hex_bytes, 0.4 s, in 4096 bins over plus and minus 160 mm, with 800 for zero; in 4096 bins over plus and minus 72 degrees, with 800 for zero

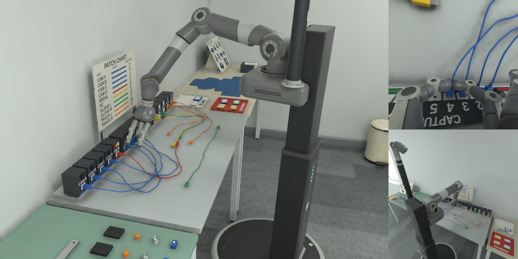R -254 768 1652, -16 98 -12, -20 -15 -97, 0, tips 0 -15 159, 30 121 159, 0 8 160, -30 119 161. Base. Camera 820, 0 40 92, 100 -1 0

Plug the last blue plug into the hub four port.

7AB80380E7827FE80DFFF80080080080082E7D68008008008008237F1800800800
